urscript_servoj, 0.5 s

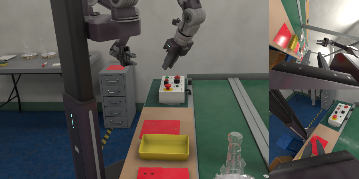R joints 84 56 100 4 59 3, 104 -426 332, 0 57 -82, 100 0 0, 20. L joints -8 107 108 88 89 54, 157 -91 288, -18 -98 0, 0 0 100, 29. Torso joints 913. Camera -670 -1304 661, 53 78 -35, 81 -58 -6
servoj([1.4579, 0.9687, 1.7477, 0.0774, 1.0319, 0.0520]) # right
rq_move(209) # right
servoj([-0.1391, 1.8711, 1.8904, 1.5368, 1.5514, 0.9466]) # left
rq_move(187) # left
set_torso([0.913])

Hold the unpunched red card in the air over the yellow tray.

servoj([1.4577, 0.9594, 1.7508, 0.0773, 1.0382, 0.0527]) # right
servoj([-0.1374, 1.8581, 1.9093, 1.5356, 1.5503, 0.9408]) # left
set_torso([0.885])
